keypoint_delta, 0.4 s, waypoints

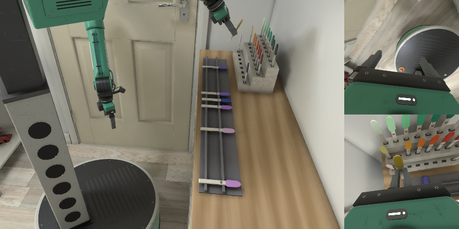R 262 435 1114, 62 78 -6, -10 0 -100, 11. L -309 887 1078, 0 100 0, 47 0 -88, 110. Camera 1412, 1 62 78, 100 -1 0

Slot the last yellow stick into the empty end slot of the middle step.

R541534503547446491548447500 L501500500499499499499499499
